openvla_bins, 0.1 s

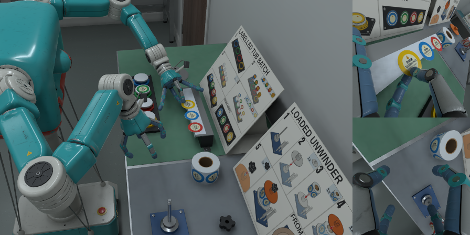R -86 79 1014, 30 72 62, 45 47 -76, 93, tips 0 -53 123, 53 0 123, 0 53 123, -53 0 123. L 23 -62 1319, 48 86 -20, 22 -34 -92, 1, tips 0 7 124, 94 0 111, 0 -7 124, -92 0 112. Base. Camera 883, 2 -75 -66

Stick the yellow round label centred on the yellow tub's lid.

128 128 128 128 128 128 188 128 128 128 128 128 128 128 128 128 128 128 128 128 127 128 128 128 128 0 128 122 123 127 128 129 128 137 120 129 128 129 128 128 128
